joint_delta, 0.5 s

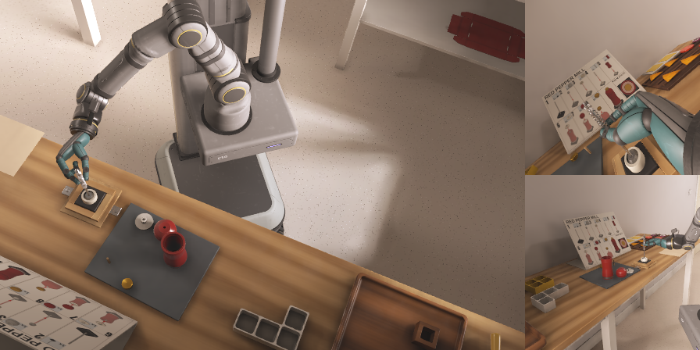R joints 87 16 -2 120 104 68 -50, 268 -410 113, 97 21 -13, 21 -98 -3, 1, tips 13 29 104, 13 49 106, 6 37 57. Torso joints 387. Base. Camera 918 -269 1265, -42 21 -88, 29 95 8

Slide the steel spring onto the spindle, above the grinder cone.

R529574531505524513416499i500500500m500500501 B500500500
